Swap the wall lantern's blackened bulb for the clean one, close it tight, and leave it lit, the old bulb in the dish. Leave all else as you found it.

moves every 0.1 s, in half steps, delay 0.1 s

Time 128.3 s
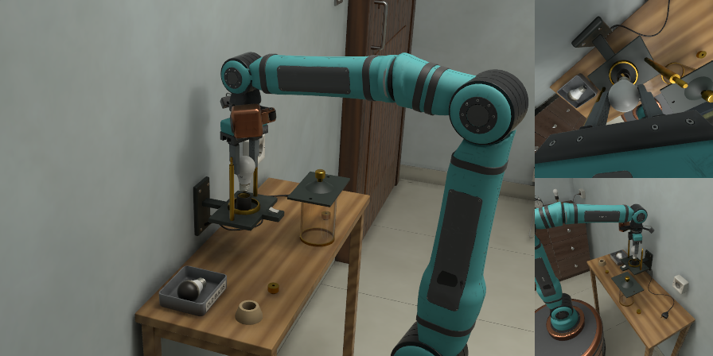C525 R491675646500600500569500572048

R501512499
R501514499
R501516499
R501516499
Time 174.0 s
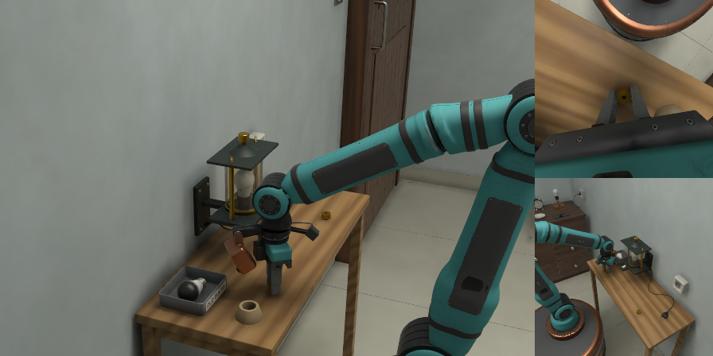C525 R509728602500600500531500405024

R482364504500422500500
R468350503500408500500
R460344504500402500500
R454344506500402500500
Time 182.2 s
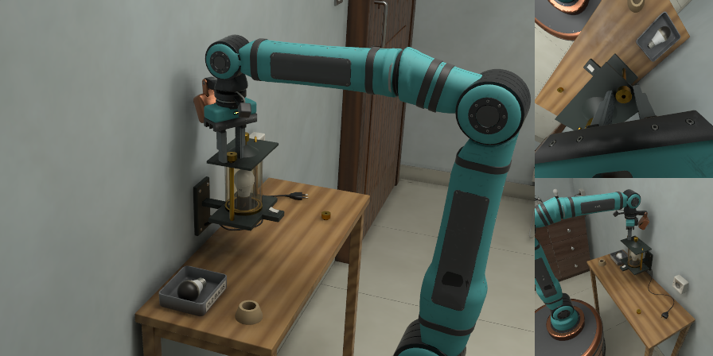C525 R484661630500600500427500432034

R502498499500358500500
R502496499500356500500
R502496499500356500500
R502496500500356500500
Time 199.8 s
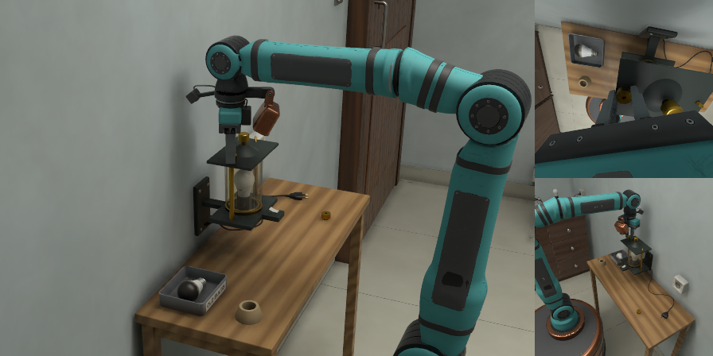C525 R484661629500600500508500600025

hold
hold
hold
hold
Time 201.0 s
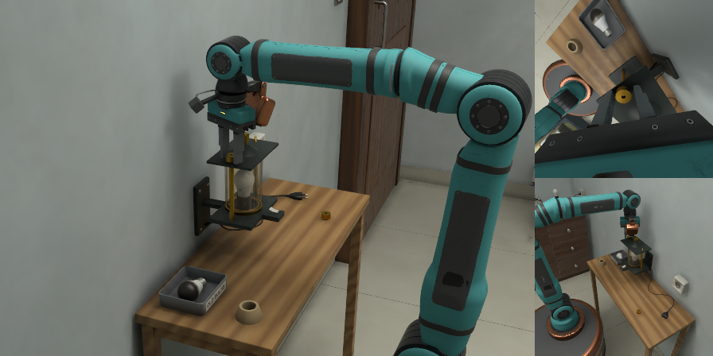C525 R484661630500600500424500565035

R502498499500358500500
R502498499500356500500
R502498498500356500500
R502498498502356500500
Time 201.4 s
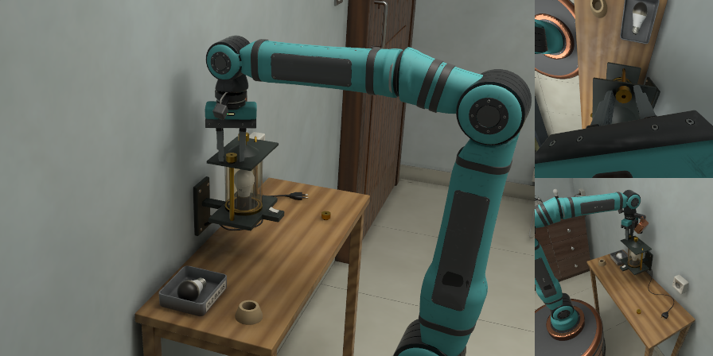C525 R484661630500600500401500488035

R502498499502356500500
R503496499500358500500
R503496500500358500500
R503498500500358500500
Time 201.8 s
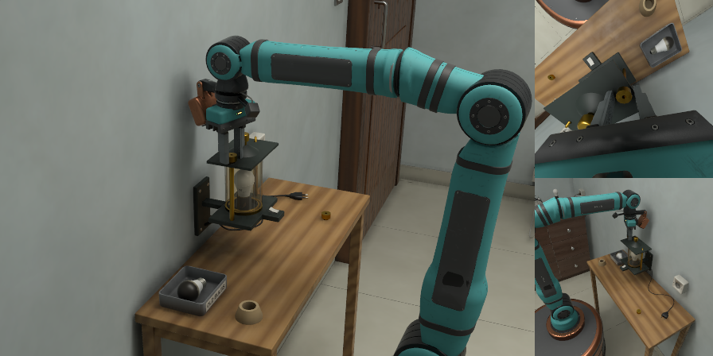C525 R484661630500600500442500419035

R502498499500356500500
R502498499500356500500
R502498500500356500500
R502498500500358500500
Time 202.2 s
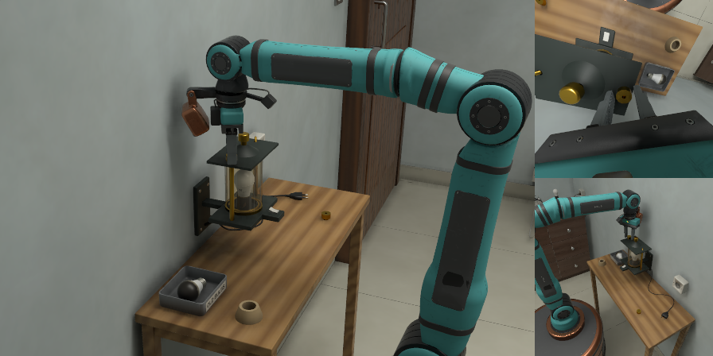C525 R484661630500600501520501402035

R503498499500358500500
R501498498500358500500
R501498498498356499500
R502498499499356498500
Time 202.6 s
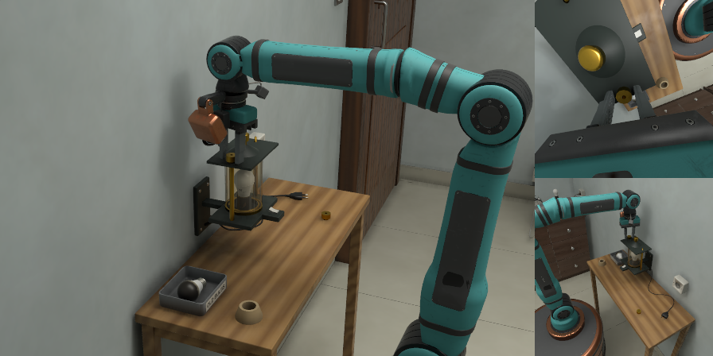C525 R484661630499600501585501448035

R502498499499360498500
R502498500500394500500
R502496500500438500500
hold
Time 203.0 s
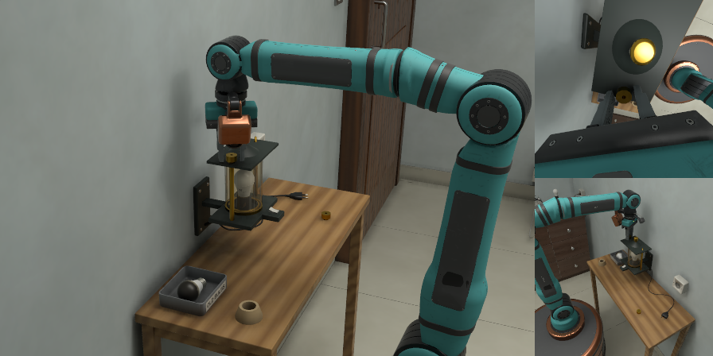C525 R484661630500600500598500518035

hold
hold
hold
R502498499500510500466
R502498499500526500500
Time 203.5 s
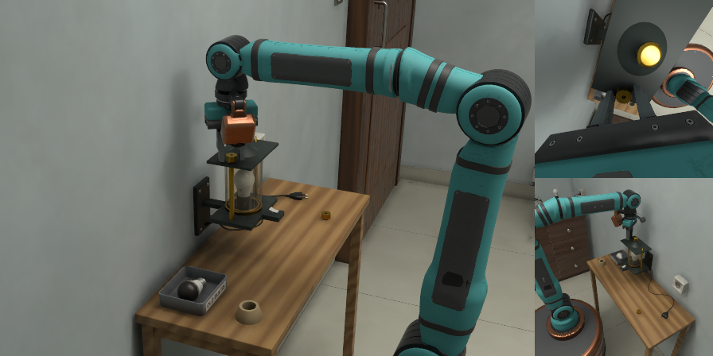C525 R484661630500600500597500524035

R502498499500564500500
R502498498500602500500
R502498498500630500500
R502500498500642500500
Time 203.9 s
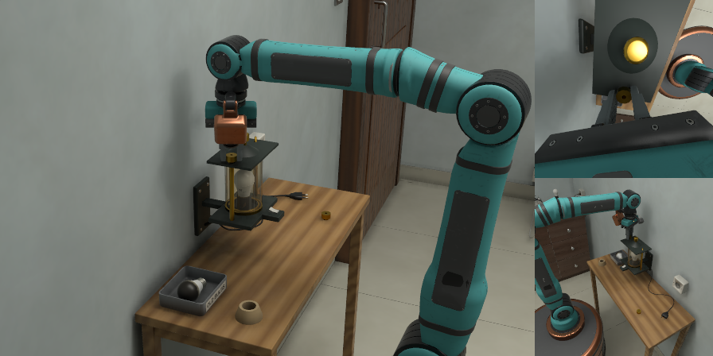C525 R484661630500600500600500495025

R502500500500646500500
R502500499500646500500
R502500499500646500500
R501500498500646500500
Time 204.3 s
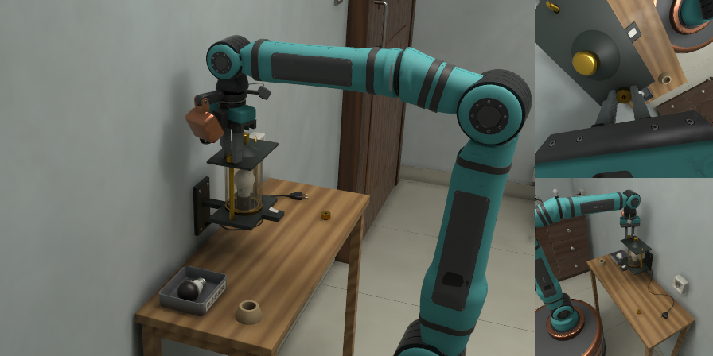C525 R484661630500600500564500423025

R501500498500646500500
R500500500500646500500
R500500500500644500500
R500500500500644500500
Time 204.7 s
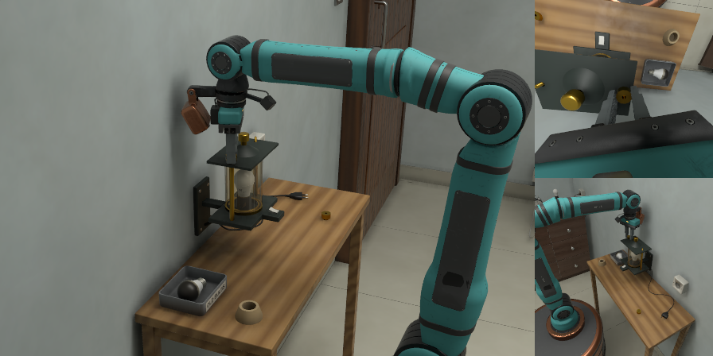C525 R485661629500600500486500401025

R500500500500646500500
R500500500500646500500
R501500501500646500500
R502500501500646500500
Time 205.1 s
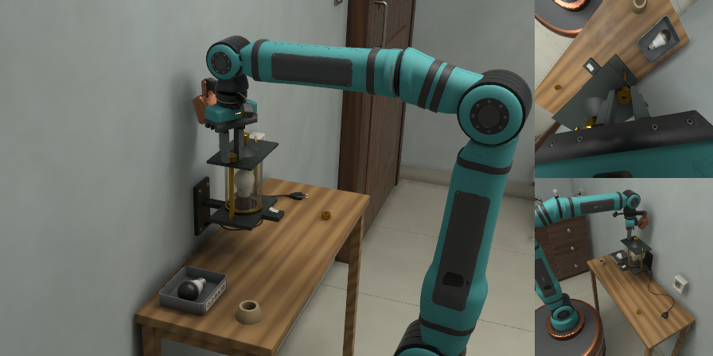C525 R484661629500600500417500444025

R502500501500646500500
R502500500500646500500
R502500502500642500500
R502500501500628500500
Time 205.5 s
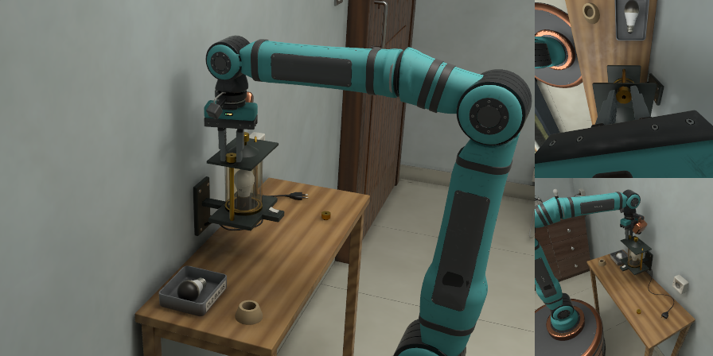C525 R484661629500600500403500525025

R503500501500612500500
R503500500500596500500
R501500499500584500500
R500498500500582500500
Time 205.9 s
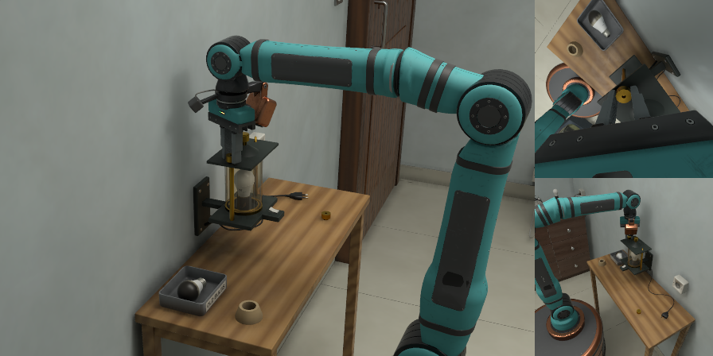C525 R484661630500600500439500579024

R500498500500580500500
R502498501500580500500
R502498501500580500500
R502498500500578500500
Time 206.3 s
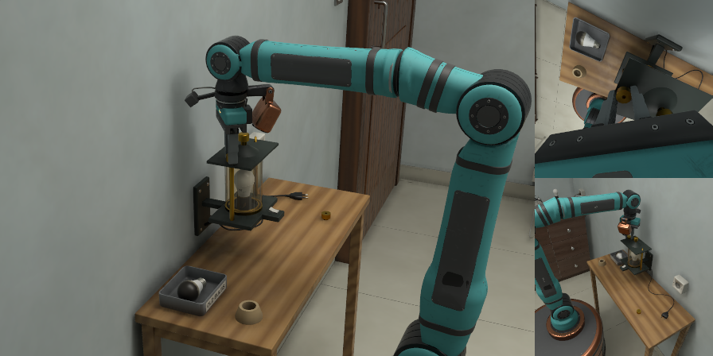C525 R484661629500600500480500598025

R502498500500572500500
R502498500500554500500
hold
hold
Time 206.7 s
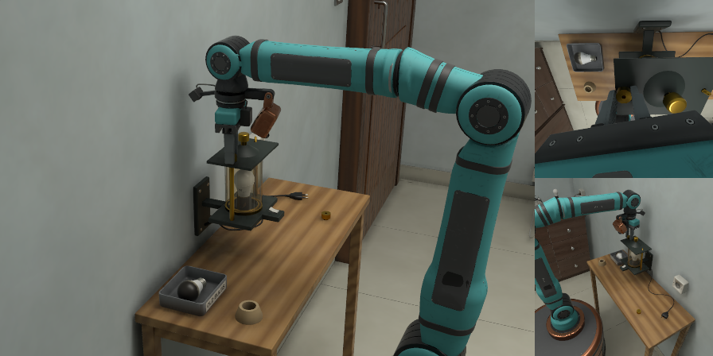C525 R484661629500600500520500598025

hold
hold
R502498500500502502517
hold
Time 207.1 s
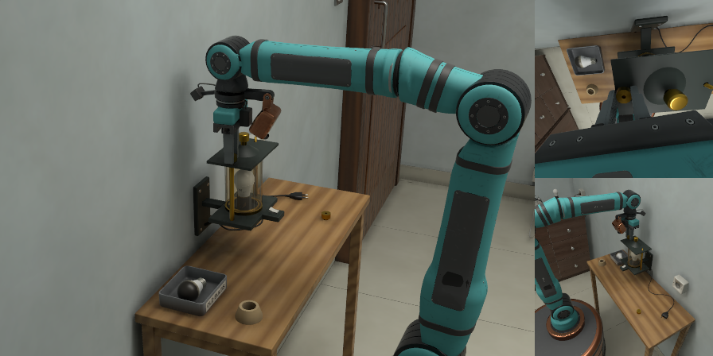C525 R484661629500600500524500597025

hold
R502498500500500500500
hold
hold
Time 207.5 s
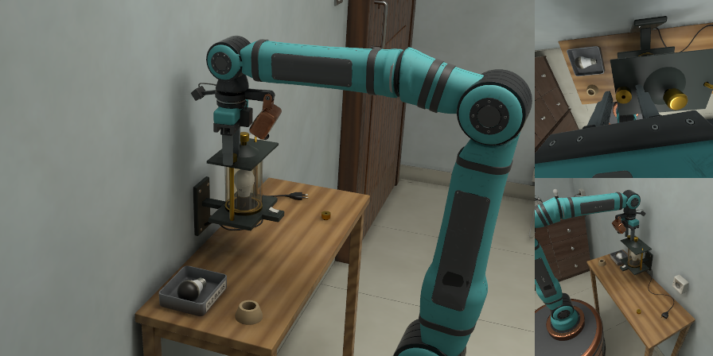C525 R484662630500600500525500597042

R502468500500494500500
R504438501500486500503
R513418511500462500500
R524420523502438500500
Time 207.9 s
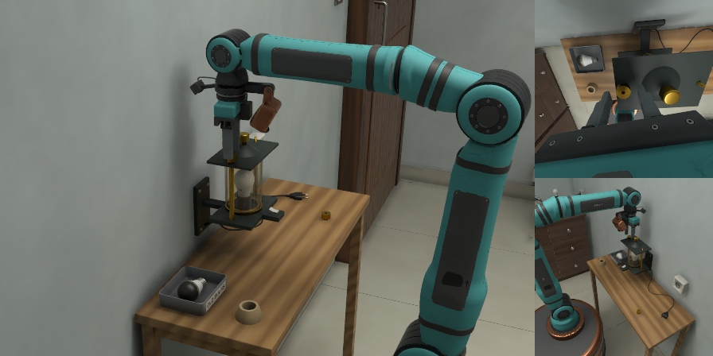C525 R484656630500600500520500598045

R540438544502420500500
R557458560500412500500
R574484580500408500500
R585506592500408500500
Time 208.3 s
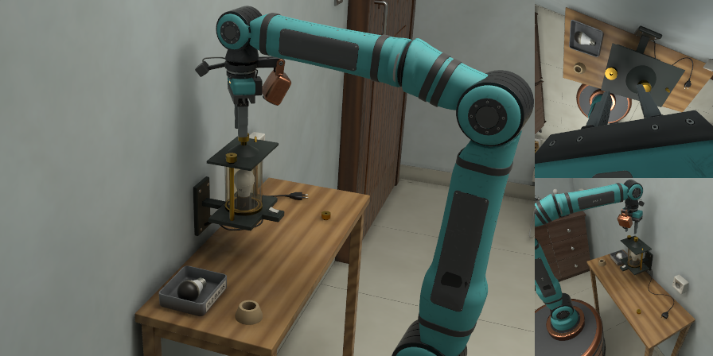C525 R491646637500600500476500597045

R593530603502408501500
R596548606503408499500
R597568604503408499500
R595580601501408498500
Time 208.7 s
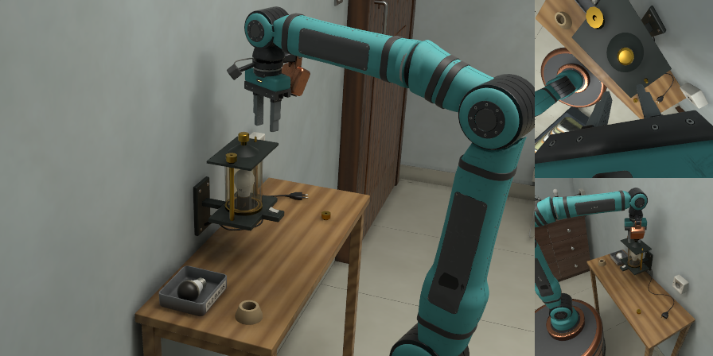C525 R506651654499600500430500571045

R591592596501408499500
R588602590502408499500
R582612584502406499500
R579620579502406499500
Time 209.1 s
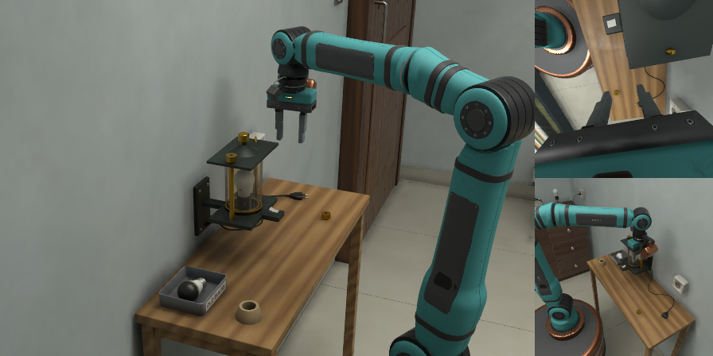C525 R520667670500600499403500526045

R575626573502408500500
R574632568502408500500
R571636562502408500500
R568640555502408500500
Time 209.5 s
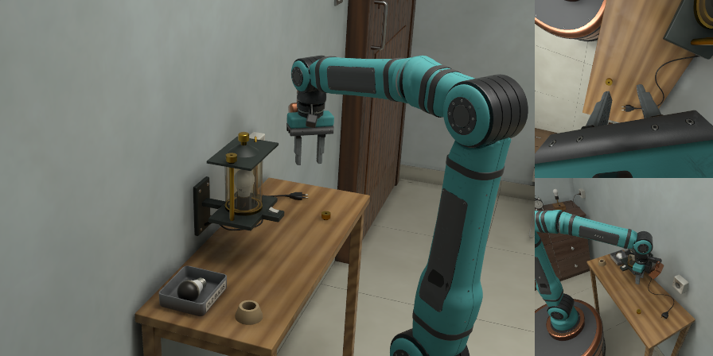C525 R532688682500600499404500473045

R561640549502410501500
R555634542503414499500
R543612532503428499500
R531586520503442500500
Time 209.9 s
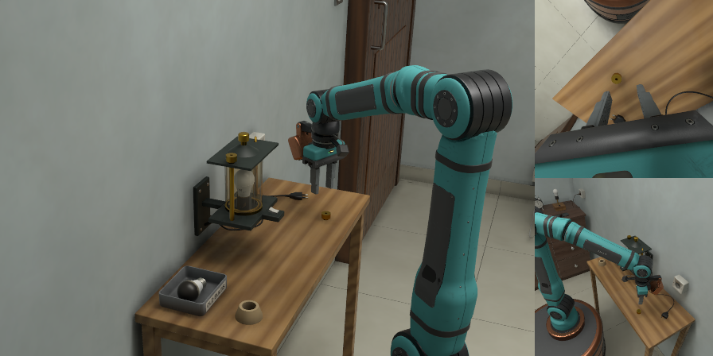C525 R542711691500600500429500429045

R516550509501464501500
hold
hold
hold
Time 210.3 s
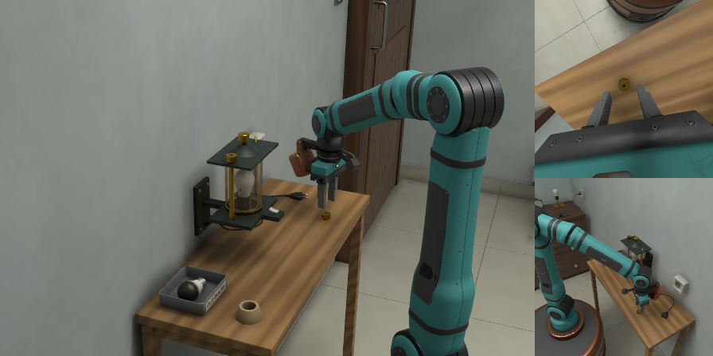C525 R545720693499600500446500416045

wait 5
R501520497
R502542496
R502556496
R502552496
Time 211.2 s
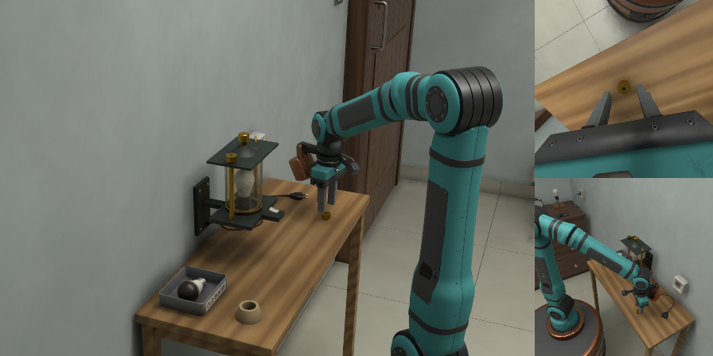C525 R545725693500600500446500416045

R502532499
hold
R502502499
hold
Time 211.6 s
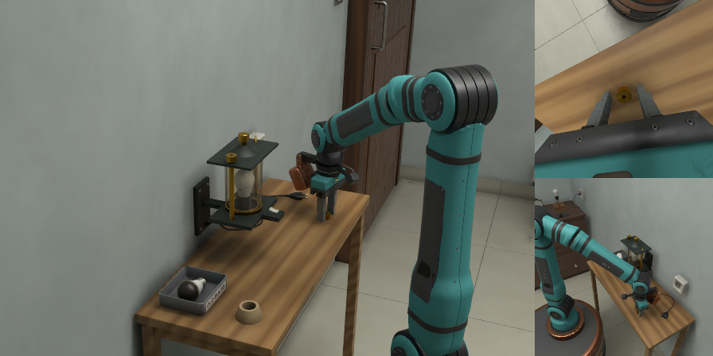C525 R545730693499600500446500416045

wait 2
R502496499500500500460
R502496499500500500460
R502496499500500500460
R501498497500500500475
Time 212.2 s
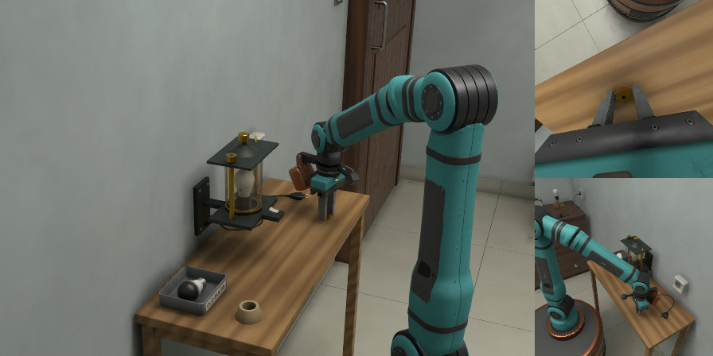C525 R545730693500600500446500416025

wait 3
R502498499
hold
hold
R499474498502486499500
R495448496502470499500
R483412492500444500500
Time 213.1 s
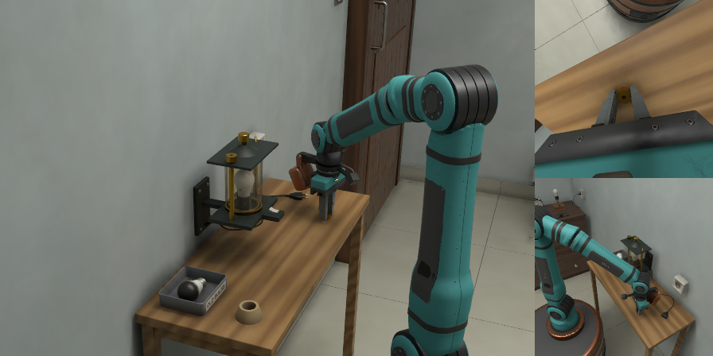C525 R545729693500600500447500415024

R473388488500422500500
R461370483500402500500
R453360479500392500500
R447356474498386500500
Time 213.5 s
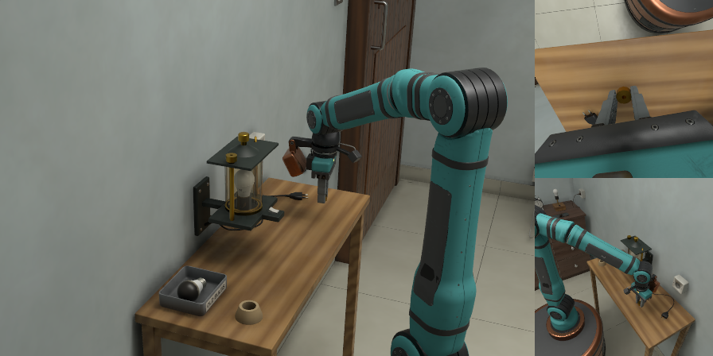C525 R541713691500600501483501401024

R442358472498386500500
R437362466498386500500
R433366460500386500500
R427374454500384500500
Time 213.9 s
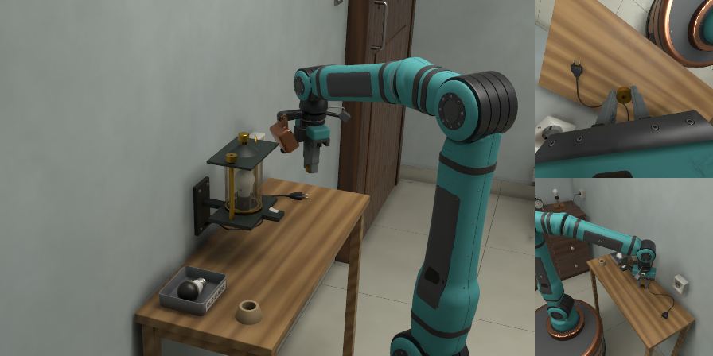C525 R531690687500600500547500412024

R421380449500384500500
R416388442500384500500
R411396437498384501500
R408408429498386501500
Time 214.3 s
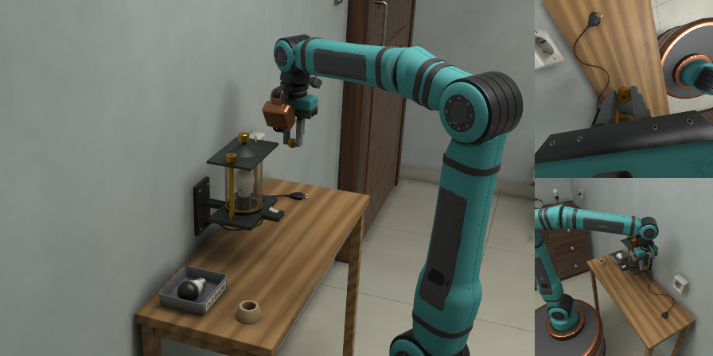C525 R519669679500600501592500460024

R407420424498388500500
R416440428500396500500
R433460438500404500500
R455486458500420500500
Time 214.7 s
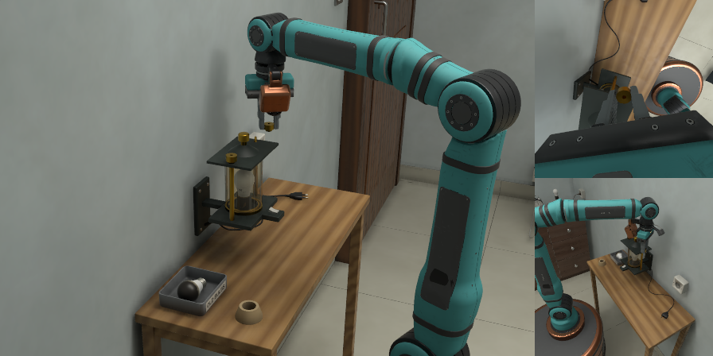C525 R503656668500600500597500523024

R475506475498436499500
R490510488500460500500
hold
R502500497
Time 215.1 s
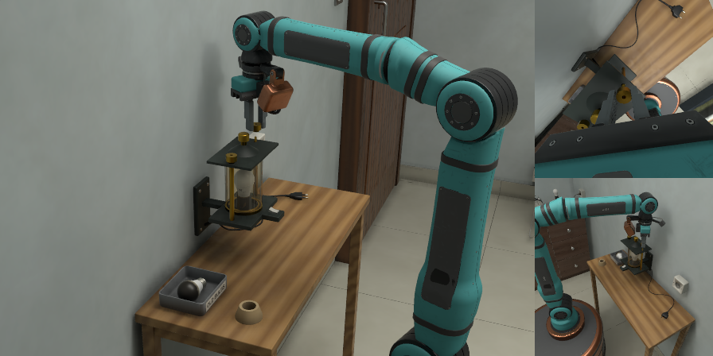C525 R497655662500600500580500560024

hold
hold
R501498498
R501502498
R501506498
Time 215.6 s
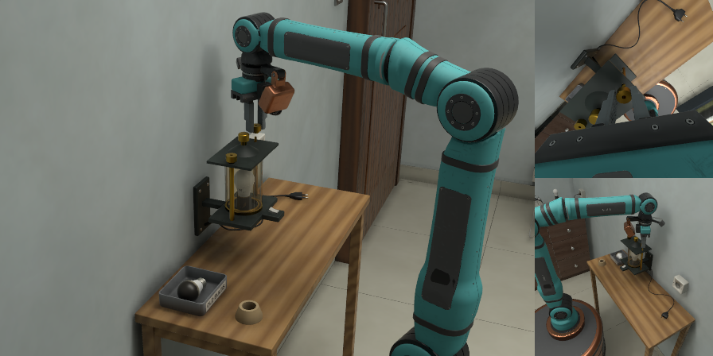C525 R497655662500600501579500562024

R501510498
R501512498
R501512498
R501512498
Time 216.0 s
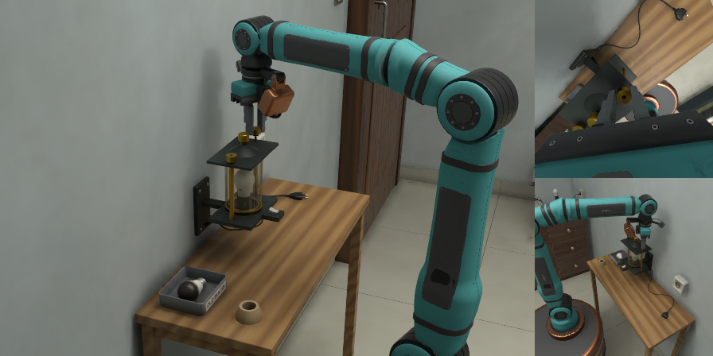C525 R497657662500600500579499562024

R501514498
R501514498
R501512498
hold
